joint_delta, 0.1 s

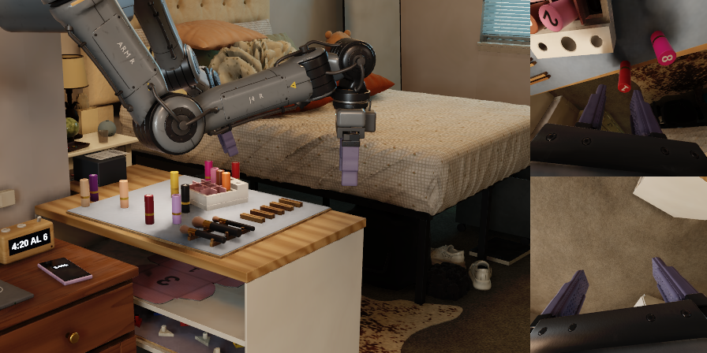R joints 24 -9 -33 83 18 -109 17, 501 7 1078, 0 0 -100, 0 100 0, 94. L joints 16 25 92 56 -7 -73 -63, 204 795 926, 31 13 -94, -40 92 -1, 37. Torso joints 731. Base. Camera 423 -1424 1460, -5 96 -27, 100 5 0

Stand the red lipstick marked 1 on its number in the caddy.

R500500500500500500500500 L499527496441508540503500 B500500500
